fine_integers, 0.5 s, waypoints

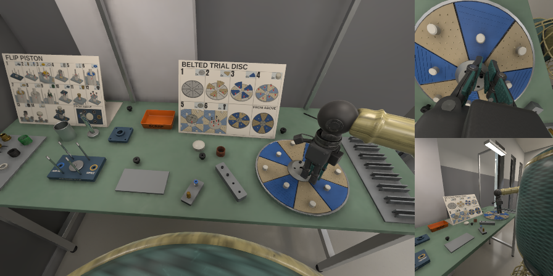R 558 -211 57, -8 -10 -99, -81 59 0, 16. Base. Head 17 47. Camera 127 22 603, 66 20 -73, 29 -96 0
55818,-21129,5733,13721,-26951,836,1588,0,0,0,2906,8153

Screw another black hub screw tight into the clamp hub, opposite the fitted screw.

55377,-20444,5647,7105,-29269,487,0,-3,0,0,2893,8151
